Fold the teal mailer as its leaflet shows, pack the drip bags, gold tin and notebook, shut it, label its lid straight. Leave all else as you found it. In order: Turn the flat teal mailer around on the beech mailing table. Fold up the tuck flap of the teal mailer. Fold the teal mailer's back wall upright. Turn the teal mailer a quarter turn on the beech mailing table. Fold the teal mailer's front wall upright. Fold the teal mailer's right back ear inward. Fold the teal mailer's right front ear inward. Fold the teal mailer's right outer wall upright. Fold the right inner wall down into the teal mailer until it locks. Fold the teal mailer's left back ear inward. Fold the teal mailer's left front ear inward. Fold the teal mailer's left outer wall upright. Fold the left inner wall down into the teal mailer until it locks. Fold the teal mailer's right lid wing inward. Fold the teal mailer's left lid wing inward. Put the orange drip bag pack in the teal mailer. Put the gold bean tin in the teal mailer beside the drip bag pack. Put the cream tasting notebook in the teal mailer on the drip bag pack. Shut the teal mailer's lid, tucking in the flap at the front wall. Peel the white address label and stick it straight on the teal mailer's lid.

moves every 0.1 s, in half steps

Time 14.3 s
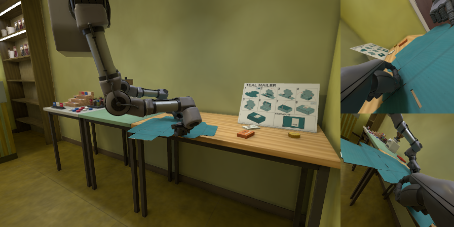C512 R509588475494596527478472593000t533578595i526608622m505540564r489538559l473536554e447527417 L516588559528595488414530542000t533422594i526390621m505459564r489463559l473464554e420519537

R452500486500480500500 L509500455500516500500
R463500489500482502500 L507500463500516500500
R478500497500488502500 L505500479
hold
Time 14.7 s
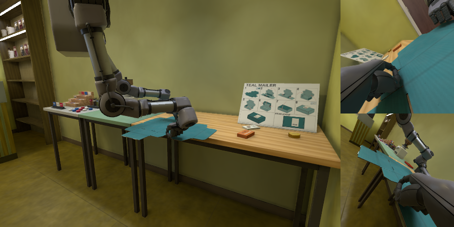C512 R500588473490596526466472590000t533578595i526609621m505540564r489538559l473536554e443528417 L518588551526595486419530550000t533422594i526390622m505459564r489463559l473464554e423519534

R498500500
hold
hold
hold
R499500496 L501496502
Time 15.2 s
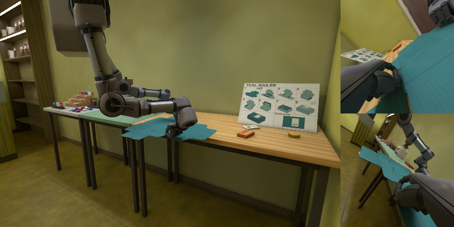C512 R500588473490596526466472590000t533578595i526610621m505540564r489538559l473536554e443528417 L518588551526595486419530550000t533422594i526390622m505459564r489463559l473464554e423519534

R498500491 L503494505
R498500483 L506492508
R495498476 L510492511
R496492474 L516490512
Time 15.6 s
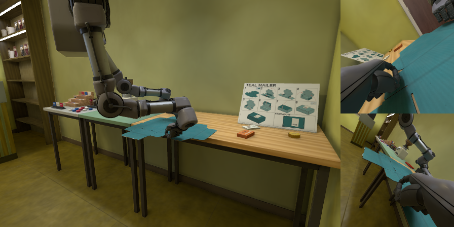C512 R499588469490596526466472590000t533578595i526610621m505540564r489538559l473536554e442528414 L519586553526595486419530550000t533422594i526390622m505459564r489463559l473464554e424518535

R495484478 L518490512
R497474485 L516482512
R498468491 L512478509
R499472496 L507472504
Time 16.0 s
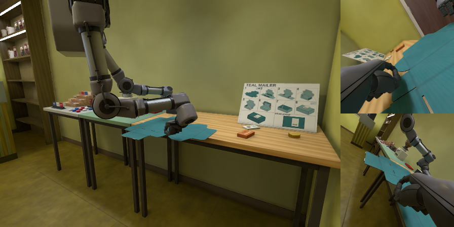C512 R499582466490596526466472590000t533578595i526610621m505540564r489538559l473536554e440528410 L522582555526595486419530550000t533422594i526390622m505459564r489463559l473464554e427517537

R500478498 L505470503
L500476500
L500484500
R500500502 L500492500
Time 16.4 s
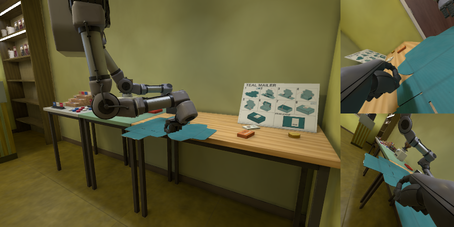C512 R499580466490596526466472590000t533578595i526610621m505540564r489538559l473536554e440528409 L523578555526595486419530550000t533422594i526390622m505459564r489463559l473464554e426517536

hold
hold
hold
R506502493500504500500 L495502485500504500500
R513502487504510499500 L492506465499506498500
